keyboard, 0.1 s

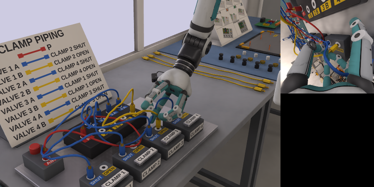R 45 464 772, -48 68 -56, 87 27 -41, 2, tips 0 -8 133, 89 -29 145, 4 9 133, -7 7 133, -89 -29 145. Base. Camera 558, 0 45 89, 100 1 0

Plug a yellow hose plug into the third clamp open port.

> f2 s1 x2
